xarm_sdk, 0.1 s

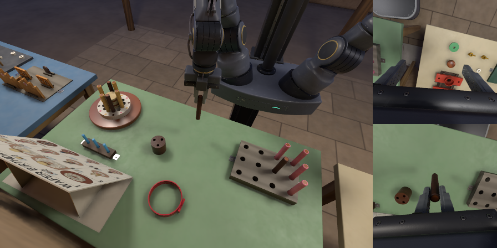R 340 -244 208, 0 1 -100, -16 99 1, 17. L 331 439 265, 0 0 -100, 0 100 0, 110. Base. Camera 813 -169 659, -61 -16 -78, -28 96 3
right.set_servo_cartesian([340.2, -243.9, 208.0, 179.7, 0.1, -170.6])
right.set_gripper_position(132)
left.set_servo_cartesian([330.6, 438.5, 264.7, -179.9, -0.1, -180.0])
left.set_gripper_position(850)
base.move(0.0, 0.0, 0.0)

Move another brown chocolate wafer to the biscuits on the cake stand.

right.set_servo_cartesian([334.6, -299.1, 217.6, 179.9, 0.0, -170.3])
right.set_gripper_position(118)
left.set_servo_cartesian([330.4, 438.6, 264.8, -180.0, 0.0, -180.0])
base.move(0.3, 0.0, 0.0)
